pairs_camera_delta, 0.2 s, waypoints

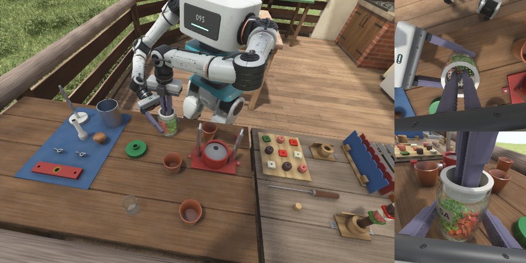R -135 -31 858, 62 78 -9, -70 50 -51, 88. L -135 -85 806, -6 67 74, 97 23 -12, 11. Base. Camera 670, 6 -67 -74

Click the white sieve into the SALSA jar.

R: position x=+0 y=+0 z=+0 grip=-14 | L: position x=+0 y=+1 z=+1 grip=-11 | base forward=+0 left=+0 turn_left=+0.0
